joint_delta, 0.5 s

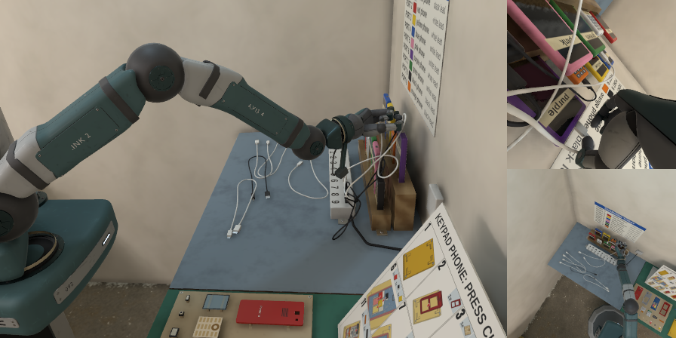R joints -33 55 77 -47 -93, 766 420 243, 99 -7 9, 7 100 1, 9, tips 18 30 107, 18 64 108, 7 43 71. Torso joints 623. Base. Camera 601 -485 606, -19 87 -46, 98 16 -11

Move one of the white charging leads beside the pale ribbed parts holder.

R486455573471499500t500500500i500499500m499500504 B500500500
